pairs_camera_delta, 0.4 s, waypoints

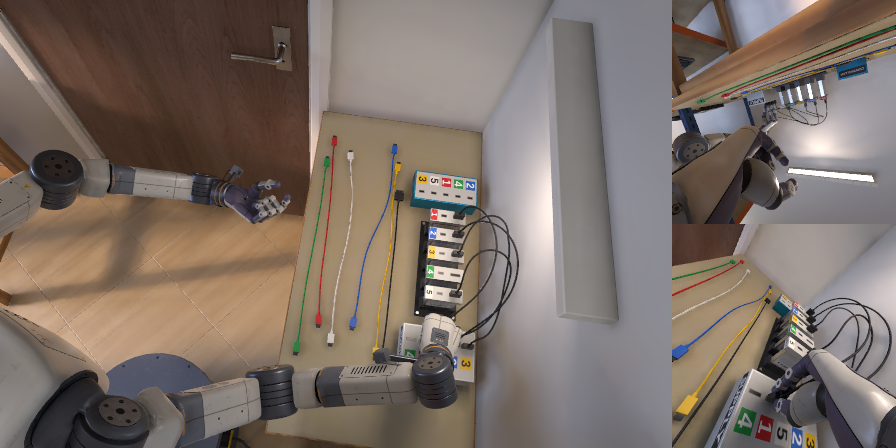R 200 248 1111, 6 36 93, 29 -90 33, 2, tips 13 36 124, 25 51 126, 7 55 125, -10 43 56, -22 42 51. L -125 -73 1159, 69 -30 -65, -58 -78 -25, 10, tips 15 -29 124, 16 -65 125, 6 -44 74, -10 -40 66, -21 -39 59. Base. Camera 2000, 4 -40 -91

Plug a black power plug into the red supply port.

R: position x=+0 y=+19 z=+30 rotation rx=-0.6 ry=-0.4 rz=+0.1 grip=-2 thumb thumb_x=+8 thumb_y=+41 thumb_z=-23 index index_x=-8 index_y=-22 index_z=-12 middle middle_x=-3 middle_y=-20 middle_z=-11 ring ring_x=+0 ring_y=+0 ring_z=+0 little little_x=+1 little_y=-1 little_z=+1 | L: position x=-3 y=+0 z=+0 rotation rx=+0.0 ry=+0.2 rz=-0.1 grip=-1 thumb thumb_x=+0 thumb_y=+1 thumb_z=+0 index index_x=+0 index_y=+0 index_z=+0 middle middle_x=+0 middle_y=+0 middle_z=+0 ring ring_x=+0 ring_y=+0 ring_z=+0 little little_x=+0 little_y=+0 little_z=+0 | base forward=+0 left=+0 turn_left=+0.0
